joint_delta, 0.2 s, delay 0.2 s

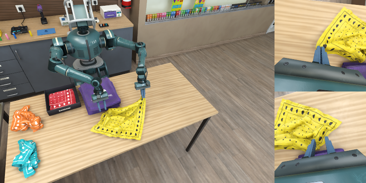R joints 103 11 -114 69 -92 63 61, 628 -48 127, 41 -1 -91, -1 -100 1, 31. L joints 96 38 -97 68 85 -69 21, 656 271 155, 38 -2 -92, -16 -99 -5, 2. Torso joints 353. Base. Camera 1397 -196 1102, -61 34 -72, 43 90 6

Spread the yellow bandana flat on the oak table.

L500500500500500500500498 B500553500
